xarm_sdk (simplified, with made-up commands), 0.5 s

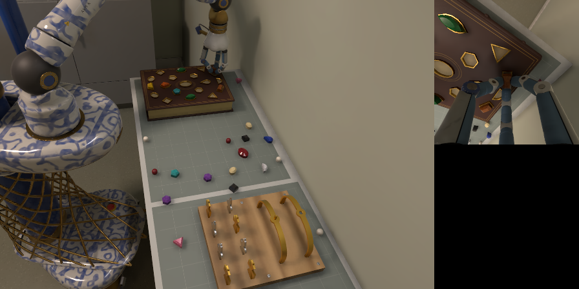R 499 348 80, 0 0 -100, 93 37 0, 14, tips 0 -14 146, 14 8 146, -12 6 147. Base. Camera 545 -653 711, -1 70 -72, 99 8 7
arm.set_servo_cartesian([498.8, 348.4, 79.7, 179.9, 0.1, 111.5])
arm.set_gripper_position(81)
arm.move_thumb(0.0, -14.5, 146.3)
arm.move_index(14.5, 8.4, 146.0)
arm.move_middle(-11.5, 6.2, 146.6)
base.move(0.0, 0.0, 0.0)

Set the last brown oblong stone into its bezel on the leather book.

arm.set_servo_cartesian([499.5, 346.5, 74.2, 180.0, 0.1, 109.3])
arm.set_gripper_position(0)
arm.move_thumb(0.0, -10.0, 144.2)
arm.move_index(9.8, 4.3, 143.3)
arm.move_middle(-9.6, 4.5, 145.2)
base.move(0.0, 0.1, 0.0)
